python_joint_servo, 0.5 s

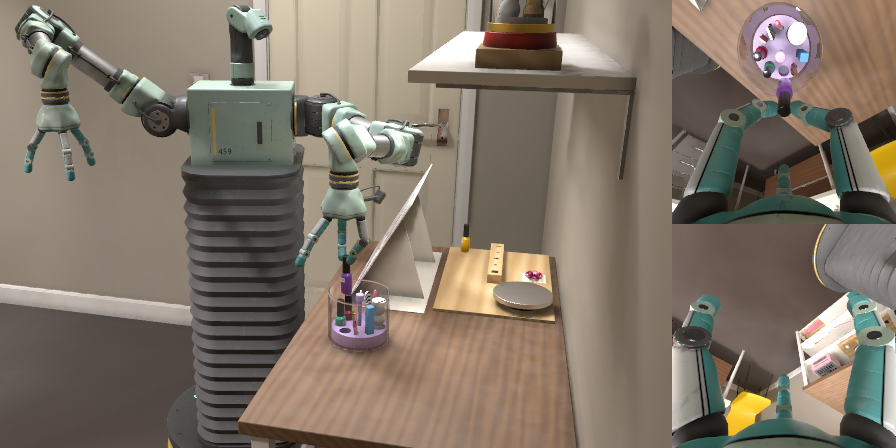R joints -8 129 12 118 -80 88 94, 355 -383 328, 0 0 -100, 0 100 0, 142, tips 0 -82 147, 71 41 147, -71 41 147. L joints 87 34 -74 71 -143 127 53, 603 265 205, 0 0 -100, 46 89 0, 73, tips 0 16 147, 13 -8 147, -89 -51 135. Torso joints 375. Base. Camera 1986 242 730, -95 1 -31, 0 100 1
right.servo_j([-0.140, 2.248, 0.203, 2.064, -1.402, 1.531, 1.647])
right.gripper.move(0.142)
right.move_thumb(0.000, -0.082, 0.147)
right.move_index(0.071, 0.041, 0.147)
right.move_middle(-0.071, 0.041, 0.147)
left.servo_j([1.512, 0.600, -1.295, 1.236, -2.494, 2.222, 0.921])
left.gripper.move(0.073)
left.move_thumb(0.000, 0.016, 0.147)
left.move_index(0.013, -0.008, 0.147)
left.move_middle(-0.089, -0.051, 0.135)
torso.move(0.375)
base.move(0.000, 0.000, 0.000)

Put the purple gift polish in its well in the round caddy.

left.servo_j([1.346, 0.599, -1.244, 1.230, -2.497, 2.069, 0.985])
left.gripper.move(0.058)
left.move_thumb(0.000, 0.011, 0.145)
left.move_index(0.009, -0.001, 0.144)
left.move_middle(-0.088, -0.051, 0.136)
